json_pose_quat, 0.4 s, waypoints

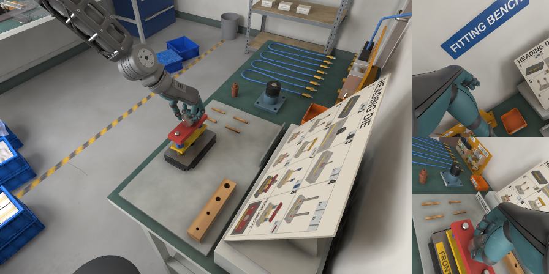R 211 -391 161, -1 0 -100, 79 61 -1, 24, tips 15 25 124, 24 63 125, 6 66 125, -10 43 56. L 457 -57 497, 0 0 -100, -100 0 0, 96, tips 15 12 123, 21 -106 124, 4 -106 125, -13 -107 122. Camera 571 -803 658, -39 55 -74, 83 56 -3
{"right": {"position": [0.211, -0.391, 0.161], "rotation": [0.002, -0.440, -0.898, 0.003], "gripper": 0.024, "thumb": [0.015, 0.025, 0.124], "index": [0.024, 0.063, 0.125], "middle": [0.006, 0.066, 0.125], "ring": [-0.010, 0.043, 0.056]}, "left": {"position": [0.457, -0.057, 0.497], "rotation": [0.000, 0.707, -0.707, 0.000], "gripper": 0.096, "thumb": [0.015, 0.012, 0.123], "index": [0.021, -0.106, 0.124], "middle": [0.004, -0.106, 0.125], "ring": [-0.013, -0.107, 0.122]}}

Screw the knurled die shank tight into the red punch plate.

{"right": {"position": [0.210, -0.391, 0.160], "rotation": [0.002, -0.751, -0.660, 0.004], "gripper": 0.010, "thumb": [0.018, 0.059, 0.111], "index": [0.021, 0.046, 0.119], "middle": [0.005, 0.047, 0.117]}, "left": {"position": [0.456, -0.057, 0.497]}}
